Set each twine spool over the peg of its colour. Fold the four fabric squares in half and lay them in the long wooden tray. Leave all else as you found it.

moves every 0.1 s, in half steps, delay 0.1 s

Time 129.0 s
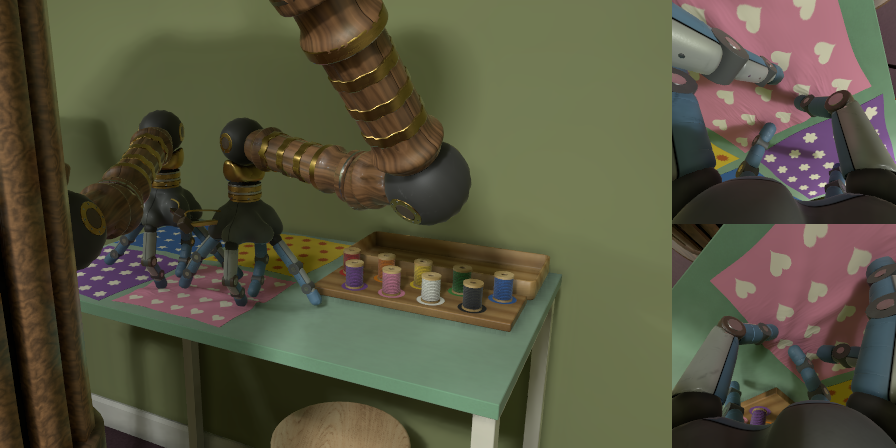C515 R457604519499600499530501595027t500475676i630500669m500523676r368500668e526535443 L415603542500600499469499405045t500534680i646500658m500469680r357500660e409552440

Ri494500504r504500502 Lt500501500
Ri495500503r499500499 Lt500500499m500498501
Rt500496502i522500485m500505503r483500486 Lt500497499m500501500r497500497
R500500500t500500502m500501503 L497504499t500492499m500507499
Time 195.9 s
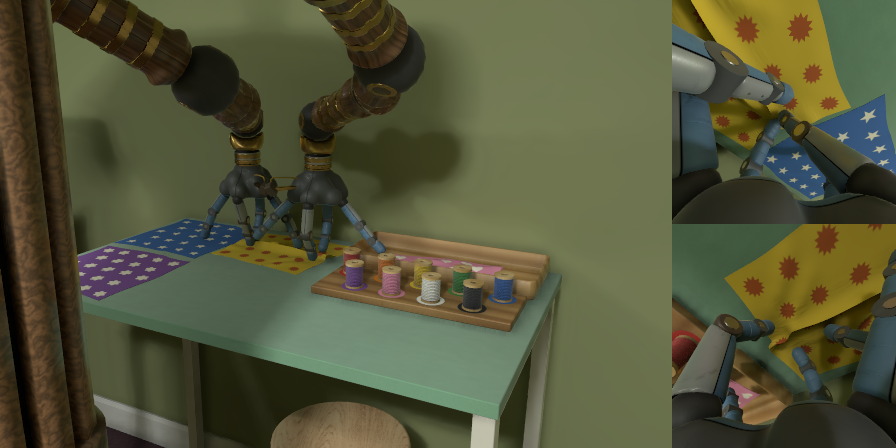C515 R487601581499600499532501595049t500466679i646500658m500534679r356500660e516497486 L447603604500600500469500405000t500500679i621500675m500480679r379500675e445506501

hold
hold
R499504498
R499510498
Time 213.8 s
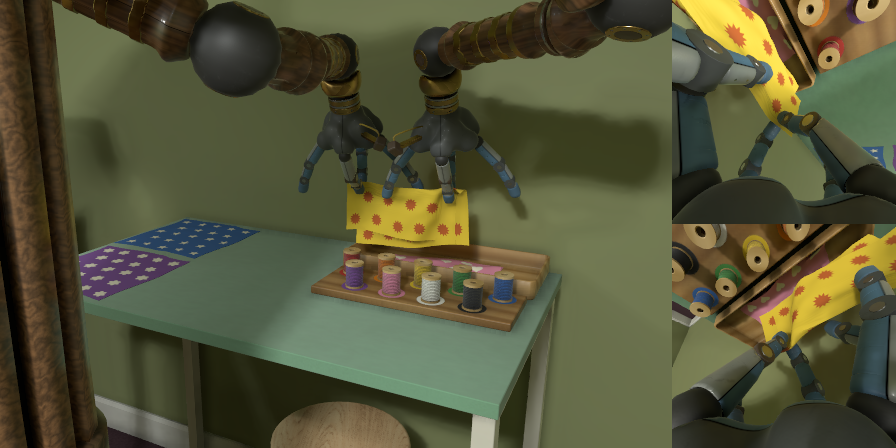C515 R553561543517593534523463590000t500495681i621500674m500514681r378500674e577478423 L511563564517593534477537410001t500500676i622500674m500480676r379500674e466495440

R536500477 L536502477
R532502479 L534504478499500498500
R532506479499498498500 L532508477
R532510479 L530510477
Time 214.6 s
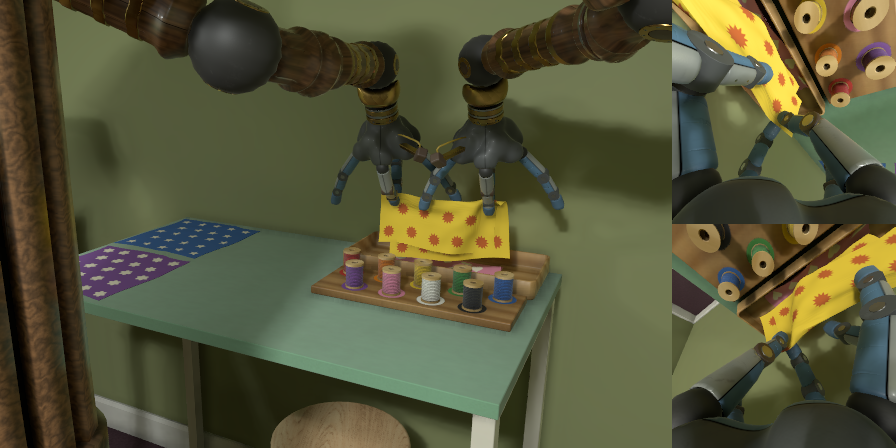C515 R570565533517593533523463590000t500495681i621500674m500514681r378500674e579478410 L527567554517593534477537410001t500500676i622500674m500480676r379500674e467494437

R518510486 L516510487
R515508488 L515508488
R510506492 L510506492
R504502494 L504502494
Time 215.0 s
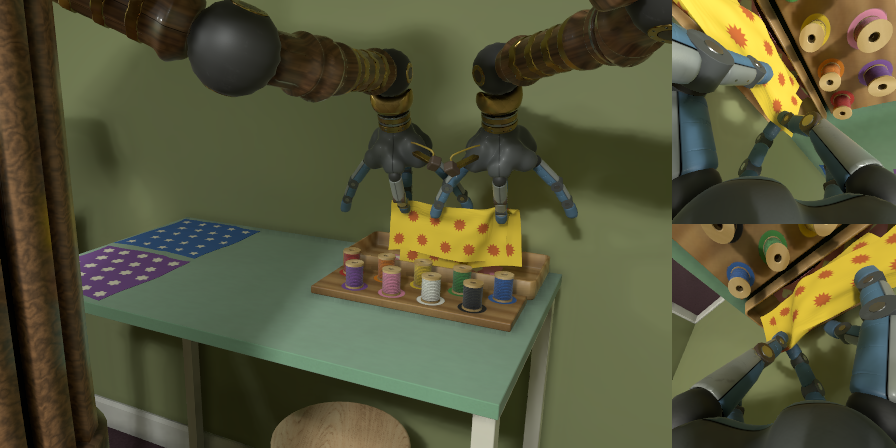C515 R575567530517593533523463590000t500495681i621500674m500514681r378500674e580478407 L532570551516593534478537410001t500500676i622500674m500480676r379500674e466494437

R500500496 L499500498
hold
L497498499
hold
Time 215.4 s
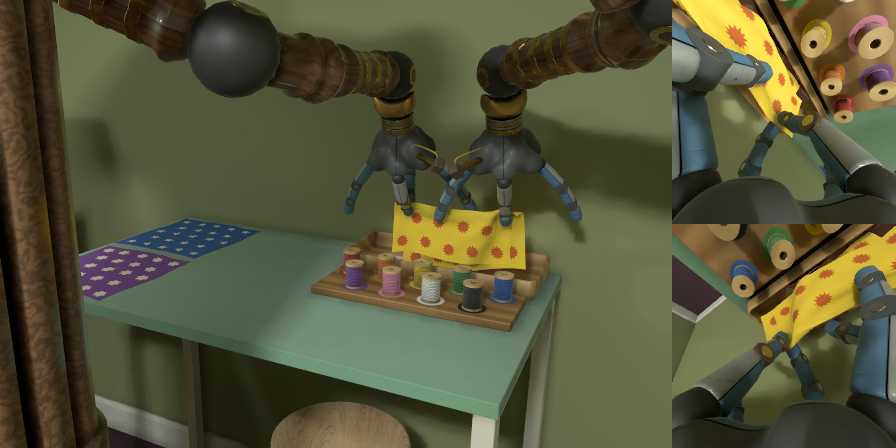C515 R576568530517593533523463590000t500495681i621500674m500514681r378500674e580479406 L533571550517593534478537410001t500500676i622500674m500480676r379500674e466495437

hold
hold
R496498500 L496496500
hold
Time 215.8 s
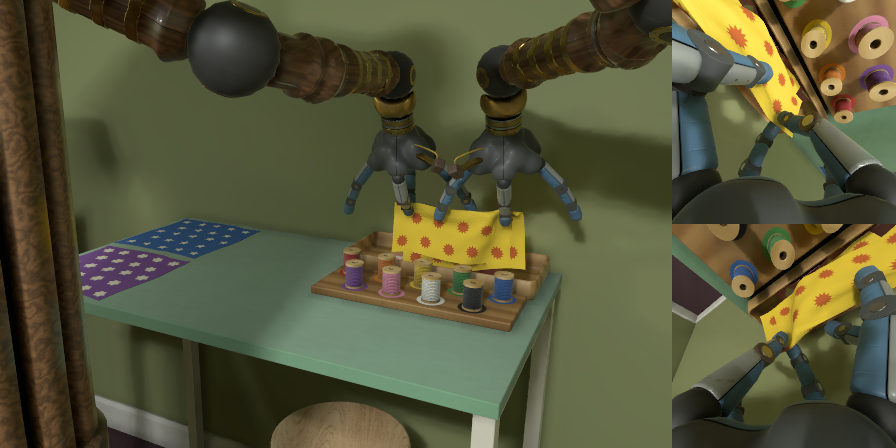C515 R576568530517593533523463590000t500495681i621500674m500514681r378500674e580479406 L533571550517593534478537410001t500500676i622500674m500480676r379500674e466495437

R496496500
hold
hold
hold
R496504501 L496502500
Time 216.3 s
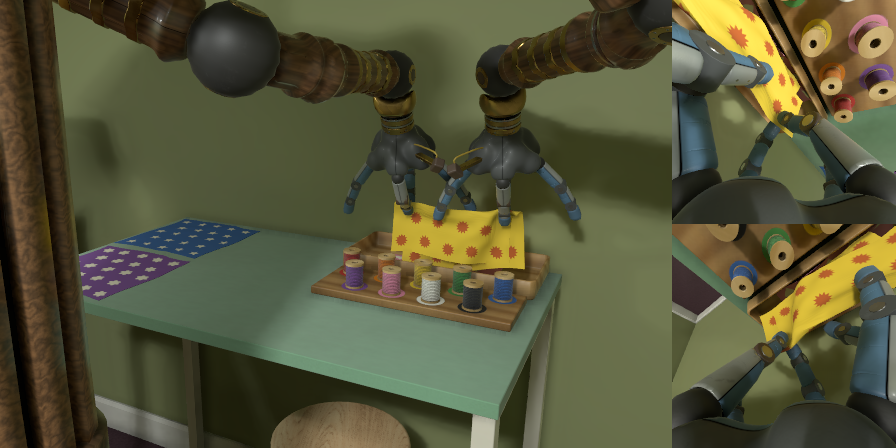C515 R576568530517593533523463590000t500495681i621500674m500514681r378500674e580479406 L533570550517593534478537410001t500500676i622500674m500480676r379500674e466495437

R497510503 L494508502
R496518506500498500500 L494516507
R497524508 L495520509
R497528510 L497524508
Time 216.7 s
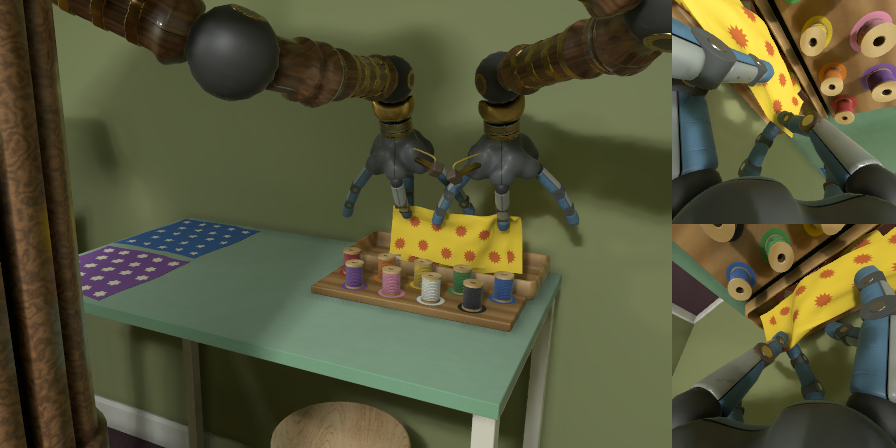C515 R575572531517593533522464591000t500495681i621500674m500514681r378500674e579480407 L533573551517593534478537410001t500500676i622500674m500480676r379500674e466496438

R501526513e493512520 L497524510
R504524516501496497500 L500524511499498498500
R508524520501494497500 L505526513499496496500
R510526526499494498500 L507528517499496496500
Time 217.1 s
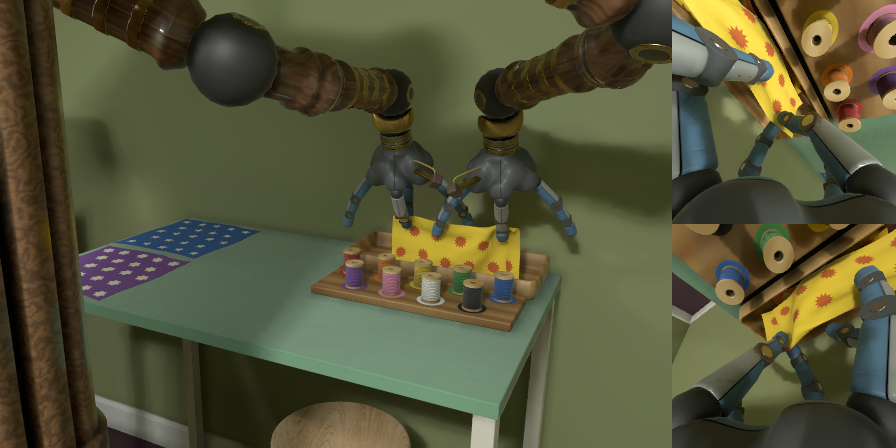C515 R577578534517593534520463591000t500495681i621500674m500514681r378500674e578483410 L533579554517593533479536409001t500500676i622500674m500480676r379500674e465498442

R513524532499494496500 L508528520499494498500
R515524533 L510528526499496498500e504496554
R516524535499498498500 L513524532499498498500
R516522535498498501500e486506551 L513518533497498499500
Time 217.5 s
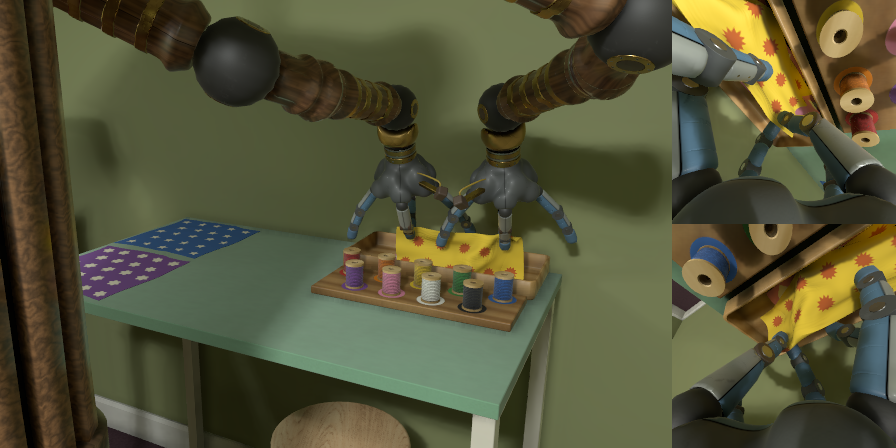C515 R580584542517593533516464592000t500495681i621500674m500514681r378500674e576486418 L536586559516593533483536408001t500500676i622500674m500480676r379500674e465498450

R513518533498498501500 L512518530
R512516530498500501500 L511514528497500499500
R510516524498500501500 L511510523497500499500
R511512522497500499500 L511506522496500501500
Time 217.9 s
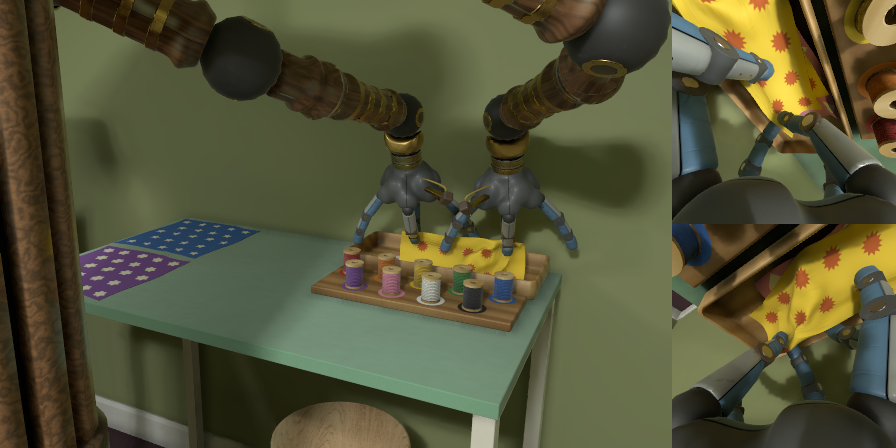C515 R584589549515594531516466593000t500495681i621500674m500514681r378500674e573487427 L539590566516594531484534407001t500500676i622500674m500480676r379500674e464497463

R508510520497500499500 L507506519
R506506515498500501500 L504504516497500499500
R501504508 L499502509
R499500503500500500500
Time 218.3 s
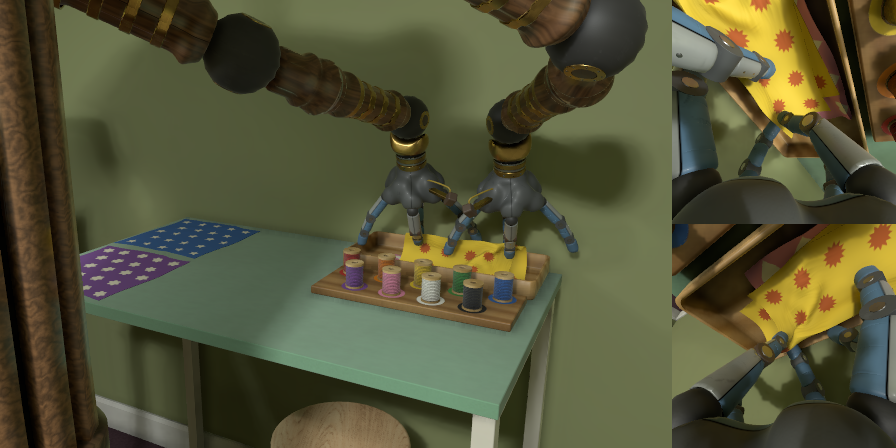C515 R586592553515594529516468594000t500495681i621500674m500514681r378500674e569489434 L542593570515595529484531406001t500500676i622500674m500480676r379500674e463496475

hold
L497496497500500500500
hold
hold
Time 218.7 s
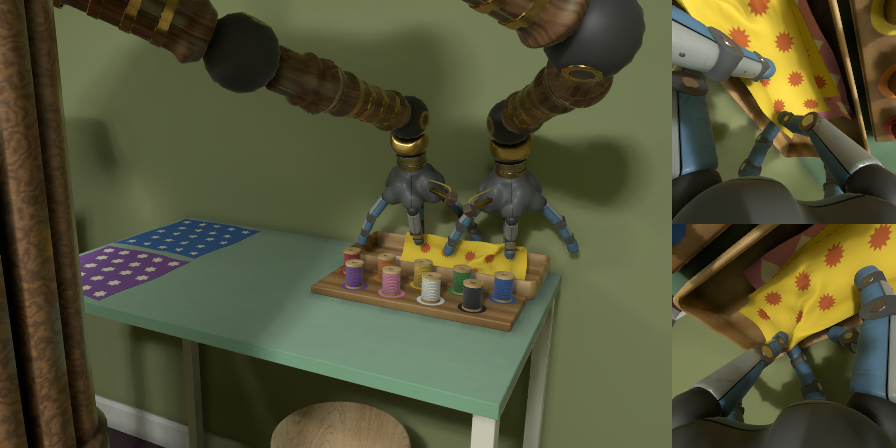C515 R586592553515594529516468594000t500495681i621500674m500514681r378500674e569489434 L542592570515595529484531406001t500500676i622500674m500480676r379500674e463496475

R498498501 L496498500
R498496501t500506497i506500497m500490495r494500497 L496496501
Rt500497499i516500490m500496497r483500490 Lt500503501i506500497m500503500r494500497
R498496501t500499496i519500487m500495498r480500487 L498496501t500512502i517500490m500502501r484500490
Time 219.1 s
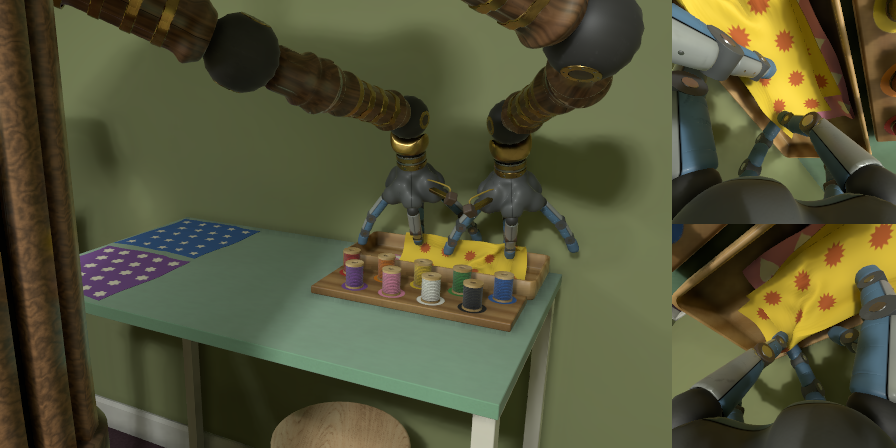C515 R586592554515594529516468594000t500495682i627500672m500514680r372500671e569489435 L542592571515595529484531406001t500500676i622500674m500480676r378500674e463495476

R498496501t500490498i516500489m500501498r484500489 L498496501t500520504i520500487m500501502r484500490
Rt500494497i511500491m500497499r490500491 Lt500515502i516500489m500502502r484500489
R497496499499502498500t500489498i507500494m500504499 Lt500511501i511500491m500498502r487500490
R497494499t500497499m500502500r496500497 L496496500t500504499m500499500
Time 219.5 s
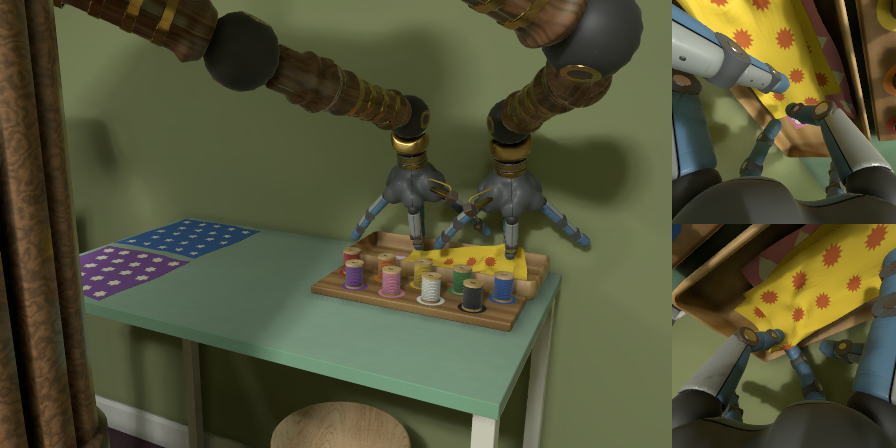C515 R586592554515594529516468594005t500487678i643500660m500512679r357500661e569489435 L542592571515595529484531406017t500518680i641500662m500481679r360500663e462495477

Rt500494501m500508500r497500497 Lt500505499m500495500
R497496499502500499500t500498501m500505501r495500496 L495494498502500499500t500502500i501500499m500498500
R497496499t500492501m500510501r498500498 L497494497t500505500m500494500
R497494497t500498500m500504500 Lt500503500m500497500
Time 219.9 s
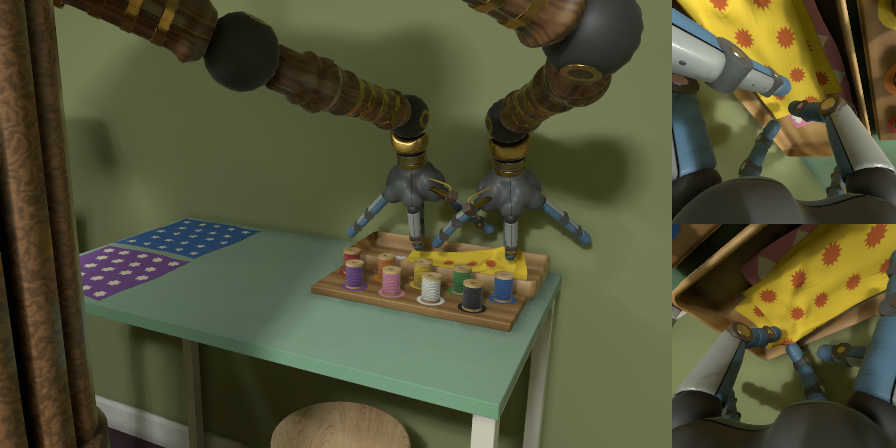C515 R586592554516594530516468593017t500481679i645500657m500518679r355500658e569489435 L542592571515594530484532407025t500522679i646500658m500478679r354500658e462495477

Rt500493500m500508500 L496494500502502499500t500506500m500494500
R497492499502500499500t500498500m500502500 L495492498t500502500m500497500
R497488497t500493500m500507500 L495488498t500505500m500495500
R496482495500502500500t500498500m500503500e502490506 L495480498t500502500
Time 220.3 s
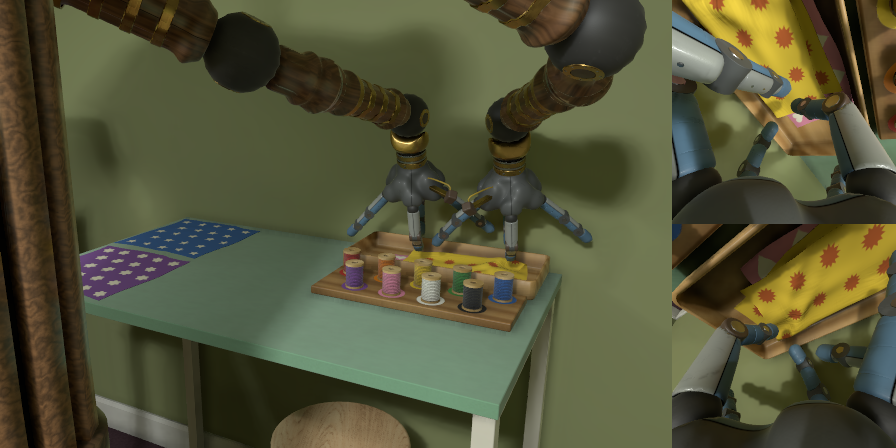C515 R586591554516594530516467593029t500475679i645500657m500524679r354500658e570488434 L542591571515594530483533407034t500527679i646500658m500473678r354500658e463496475

R494474496t500493500m500507500 L494472496498502501500t500504500m500495500
R493466494499502503500t500498500m500503500 L492466497
R490464491499502503500t500494500m500506500 L491464495499502503500t500504500m500496500
R487466490499504503500t500498500m500503500 L491464493499502503500
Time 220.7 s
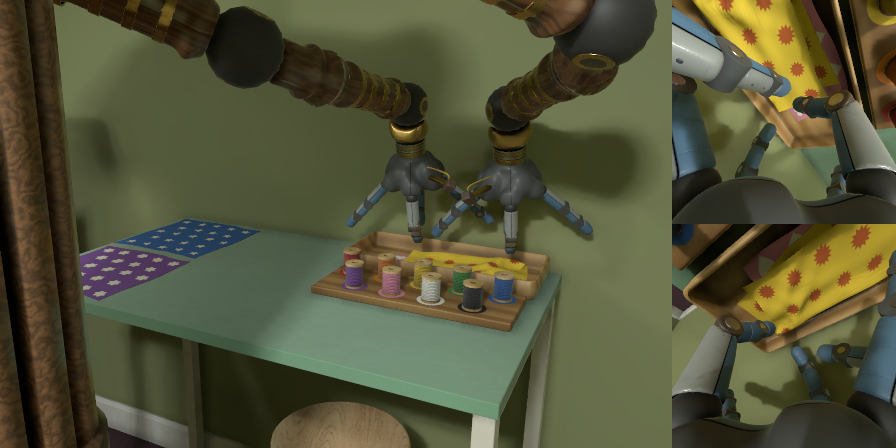C515 R585585553515594530518468593040t500470679i645500657m500530679r354500658e571485433 L541585571515594529482532407043t500531679i646500658m500468678r354500658e464494472

R482466488497504503500t500495500m500505500 L484464493497504503500t500504500m500497500e508480499
R477464485495504504500t500498500 L477464492495504504500m500497500e509478496
R468462480491504504500t500496500m500504500 L471462488493504505500t500503500m500497500
R461462477491504506500e506476504 L464462486491504506500t500503500m500497500
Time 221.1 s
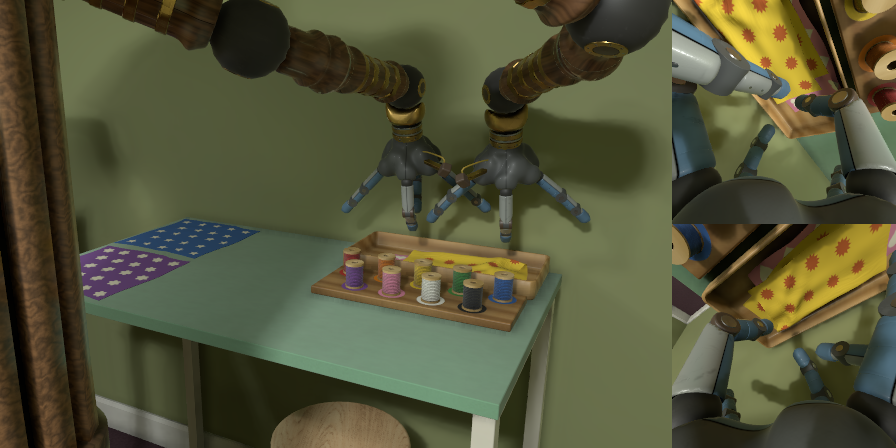C515 R582578550514595527522471593049t500465679i645500657m500534679r354500658e573482430 L538578569514596526478529407050t500535679i646500658m500465678r354500658e467490468

R459462478491504506500t500497500m500503500 L461464483491504506500m500497500
R463468478491504506500t500497500m500503500 L462468485492504507500t500503500m500497500
R470476484491504506500t500497500m500503500 L471476488494504507500m500497500
R478482489 L482484492495502504500
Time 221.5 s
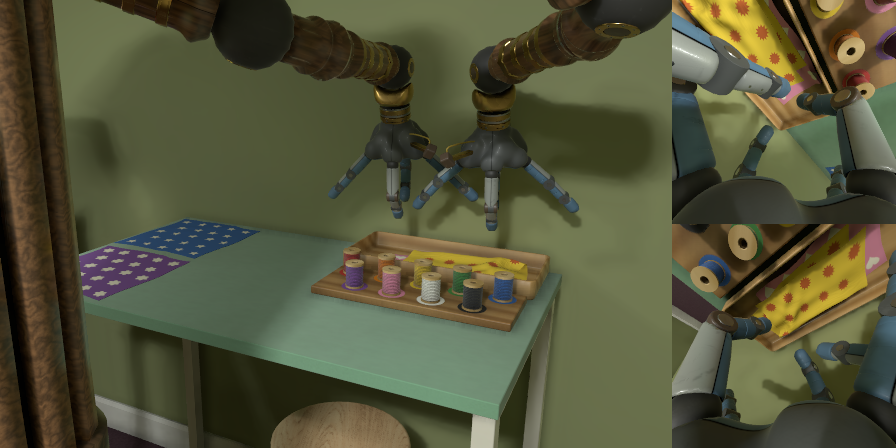C515 R573570544510597520526478594057t500461679i645500657m500538679r354500657e575476429 L530570566510597520473522406058t500539679i646500658m500461678r354500658e469487462

R487492494496500501500 L490492496
L493496498
hold
R497496499
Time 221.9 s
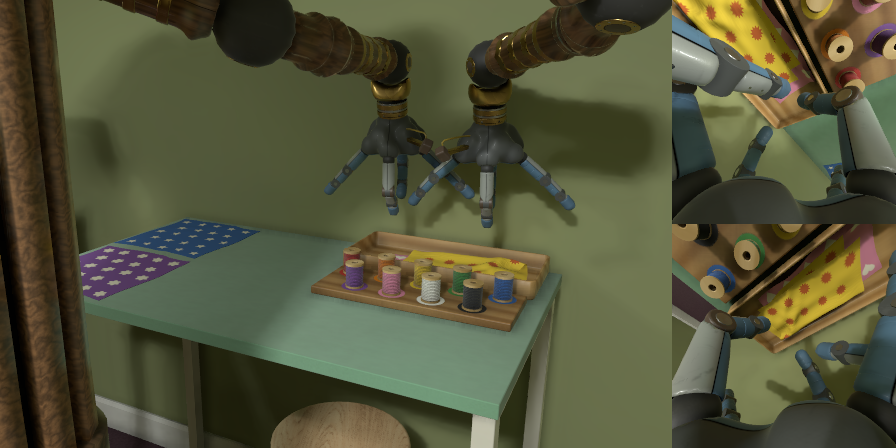C515 R572570544510598518527480594059t500460679i645500657m500539679r354500657e575476430 L529569565510598519473521406059t500539679i646500658m500460678r354500658e469486462

hold
hold
R489498500t500499500m500501500 L489498500t500501500
R481498501t500498500m500502500 L481498501498500501500t500502500m500499500
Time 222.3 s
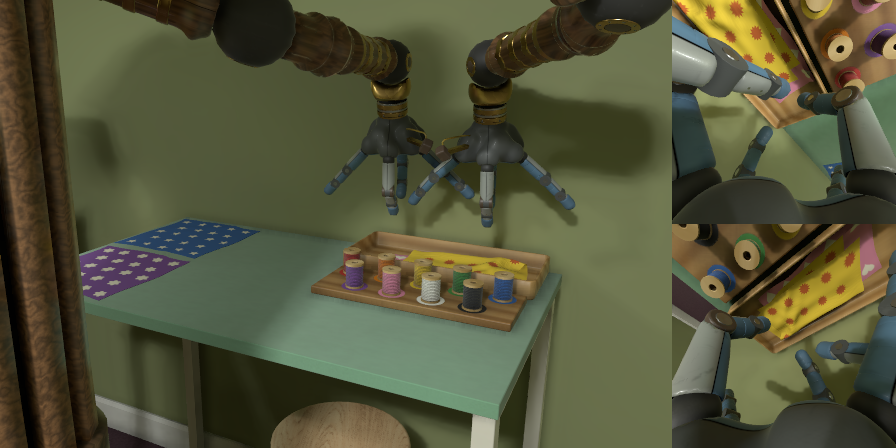C515 R572569544510598518527480594059t500460679i645500657m500539679r354500657e575476430 L529569565509598519473521406059t500539679i646500658m500460678r354500658e469486462

R468498502498500501500 L468498502
R456500502m500502500 L456498502498500501500t500502500m500498500
R443500503497502503500t500499500e492504523 L443500503496500501500e499502498
R432500503t500499500m500502500e490502528 L433500505496500501500m500498500e499502498
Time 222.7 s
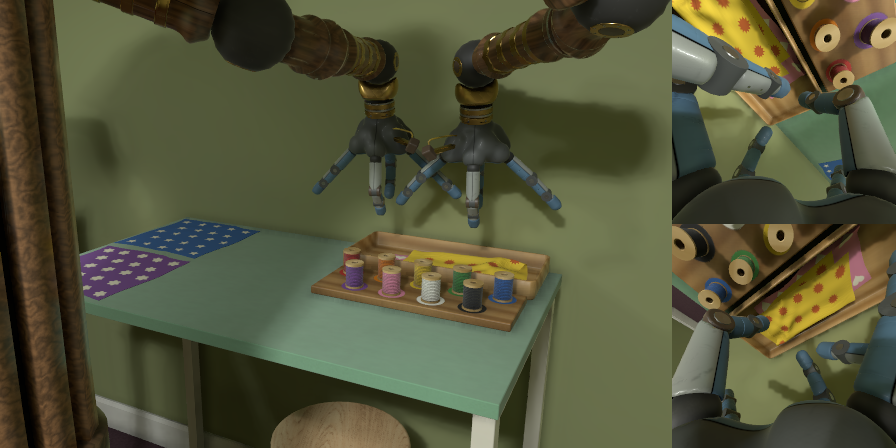C515 R564570544509598517527481594063t500458679i645500657m500541679r354500657e575476431 L521570566509598517473519406063t500542679i646500658m500459679r354500658e469488460

R422498505496500501500e487504531 L422500505497500503500t500501500e497508499
R416500505494500502500t500498500e482508537 L416502505495500504500t500501500m500498500e496510501
R410500506494500502500m500501500e479510540 L410502508494500502500t500501500e496512506
R405502505496500501500m500501500e478512541 L406502507495500504500t500502500m500498500e496512506
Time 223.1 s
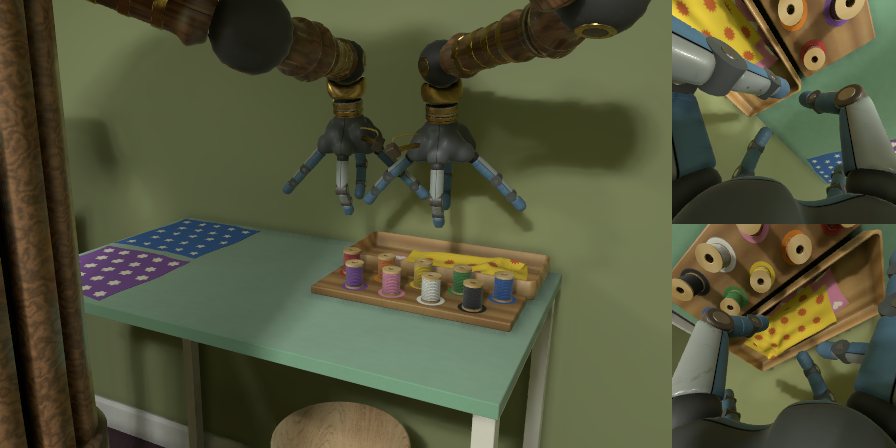C515 R547570546507599514528485595066t500457679i645500657m500543679r354500657e572477437 L504570567508599514472516405066t500543679i646500658m500457679r354500658e469489457

R402502507497500503500m500501500e475512545 L402502507495500504500e495512509
R402502507495500504500t500499500m500502500e472512548 L401504505495500504500e493514514
R403502506494500502500e470514549 L402502507495500504500t500501500e492514518
R403502506496500501500t500498500m500502500e467514547 L404502508495500504500t500501500m500499500e494514522
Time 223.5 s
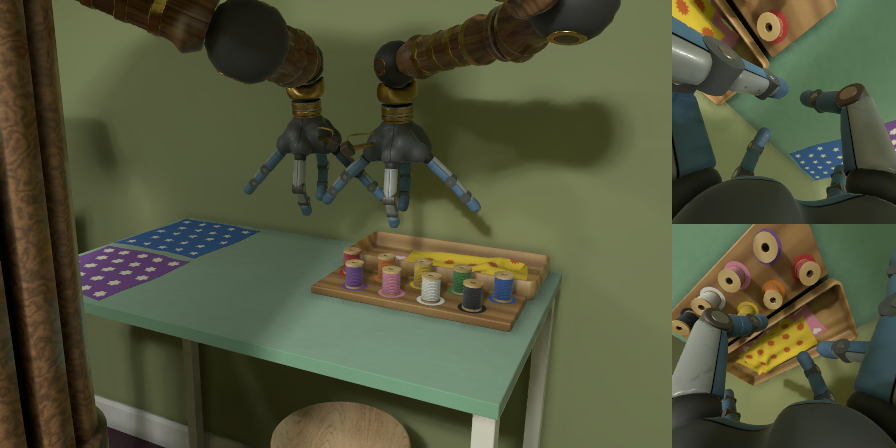C515 R526571547505599511529488595069t500456679i645500657m500544679r354500657e567479447 L483571569506599511472512405069t500544679i646500658m500456679r354500658e468492457

R405502505497500503500e468514545 L408504506495500504500t500501500e492514523
R409502504497500503500e466514544 L412504505m500499500e492514523
R413502504496500501500e464514544 L412504505496500501500
R413502504496500501500e462512545 L412504505496500501500
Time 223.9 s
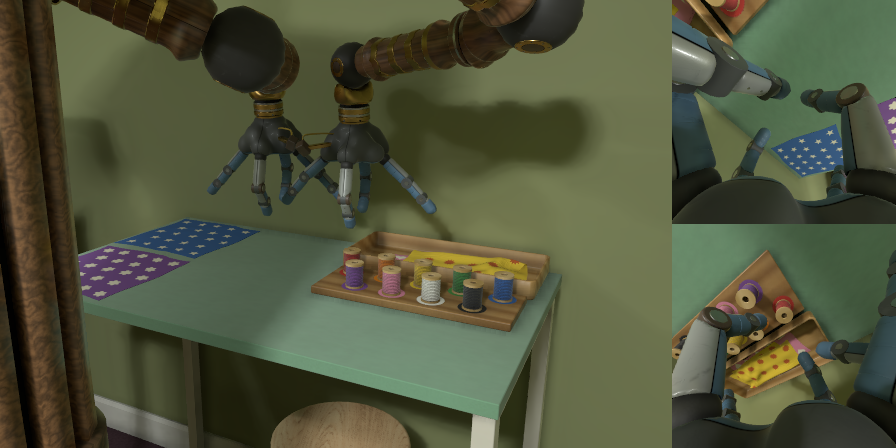C515 R505572548504600508529491595072t500454679i645500657m500546679r354500657e560481456 L463572570504600508471509405071t500545679i646500658m500455679r354500658e466495459

R409506504e459514544 L407504505497500503500
R405508503497500503500e454516546 L405506505497500503500
R402506502e450516548 L401508505496500501500
R401506505498500501500e445514550 L399508506496500501500
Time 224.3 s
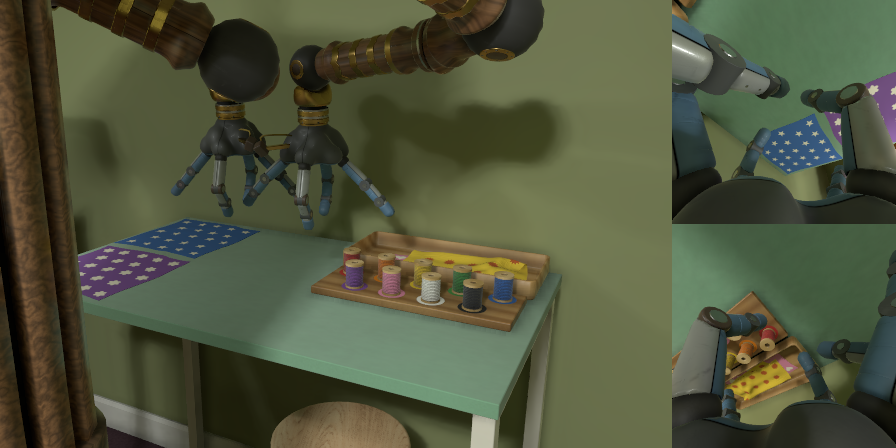C515 R485573549502600505529494595072t500454679i645500657m500546679r354500657e551484466 L443573571503600506471506405071t500545679i646500658m500455679r354500658e464498464

R398508504496500501500e439520548 L397508506497500503500
R396510505e437518547 L396510505497500503500
R396510503498500501500e434514546 L398512504496500501500
R398510504498500501500e433516542 L398510504496500501500
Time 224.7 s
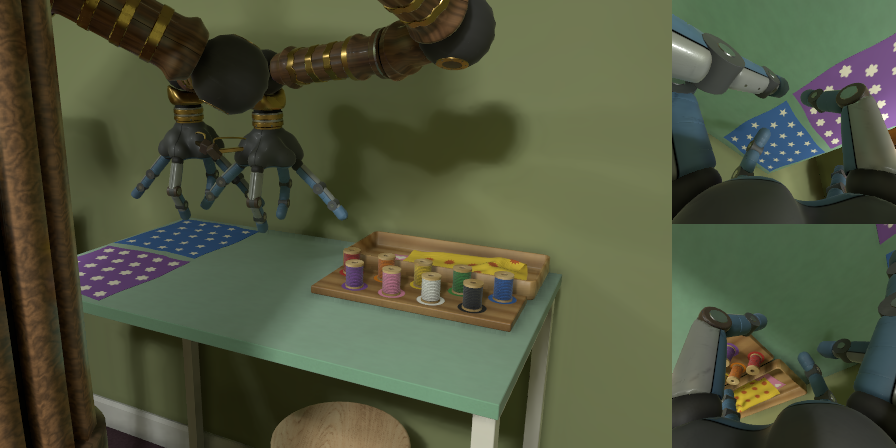C515 R460576550502600503530497595072t500454679i645500657m500546679r354500657e535488479 L417576573502600503470503405071t500545679i646500658m500455679r354500658e458504475

R402512502499500503500e432514540 L400512503
R406512501499500503500e432512535 L405512503499498503500e456546541
R410510501e433512533 L408512502497498503500e432578529
R414512500499500503500e434512528 L413512502e423584524
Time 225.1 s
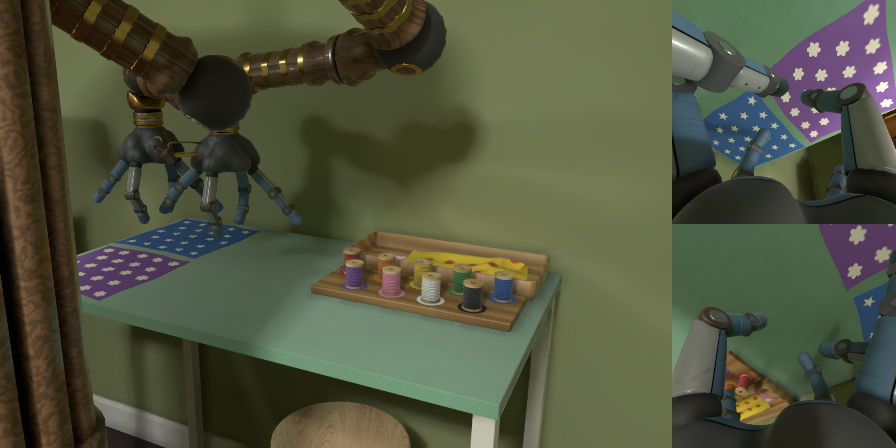C515 R441579551501600501530499595072t500454679i645500657m500546679r354500657e523490486 L399578573501600501471501404071t500545679i646500658m500455679r354500658e452510482

R421512501 L421512501e426572521
R428512498 L426514499500500500500e425568517
R436512497 L435514498e430558513
R444512499 L445512498500502500500e440544511
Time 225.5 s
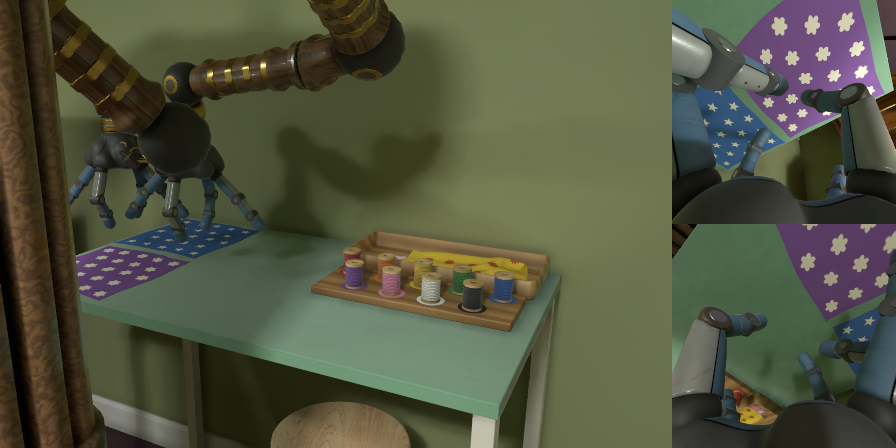C515 R424582551500600500530500595072t500454679i645500657m500546679r354500657e509492492 L381582574500600500471500404071t500545679i646500658m500455679r354500658e436527485

R452512498 L452512498e452532510
R455516496 L453516495e456528509
R457518495 L457518495e462524507
R457520495500500500500 L457520495e458524504
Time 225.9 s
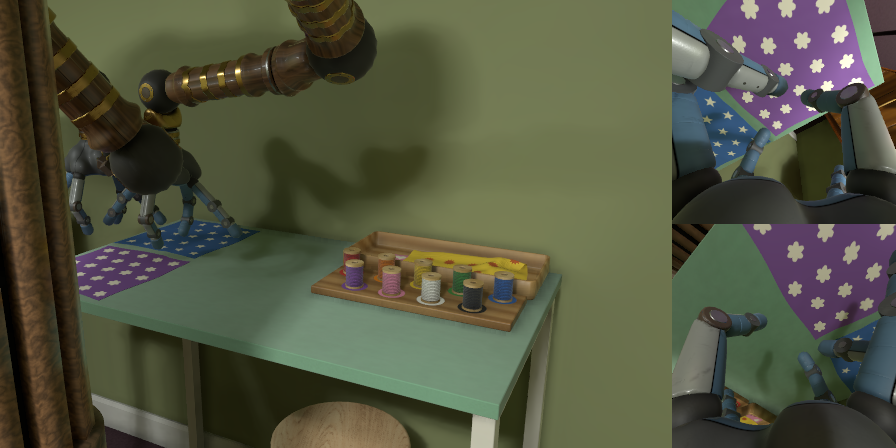C515 R412586551500600500530500595072t500454679i645500657m500546679r354500657e497494495 L369586574500600499470499405071t500545679i646500658m500455679r354500658e422537487

R459520495500502500500 L459522495e460522503
R461522494 L459522495e460522503
R464522495 L466520496500502500500e467518503
R469518497 L468518495
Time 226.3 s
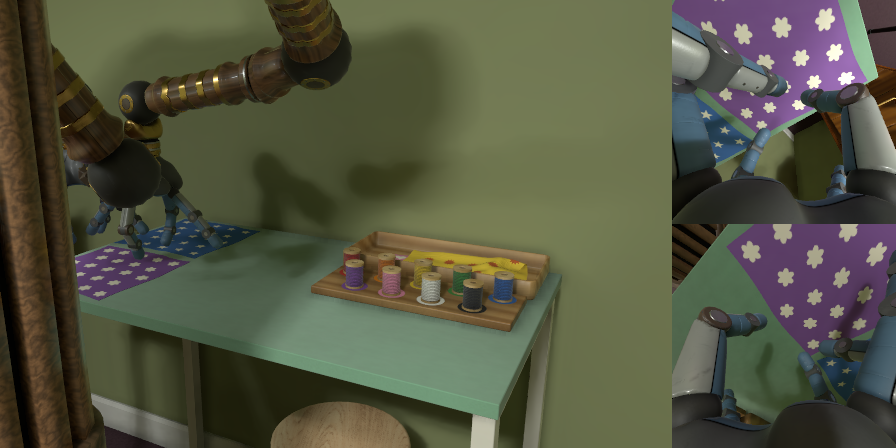C515 R404591550501600500531500595072t500454679i645500657m500546679r354500657e490496495 L361591573500600499470499405071t500545679i646500658m500455679r354500658e415541486

R475516497 L475516497e477512503
R479514495 L479514495e473514498
R485508495501502502500 L485510495
R490504496 L492504497
